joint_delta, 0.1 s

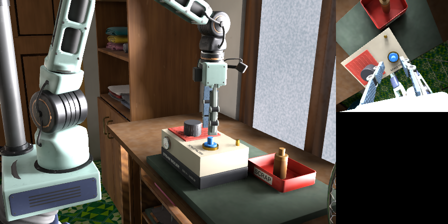R joints 60 14 55 111 -13 61 -161, 430 -83 192, 0 0 -100, -32 -95 -1, 55. Torso joints 292. Base. Camera -77 -858 494, 42 87 -28, 90 -43 0

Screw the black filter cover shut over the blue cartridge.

R481488527492511522471510
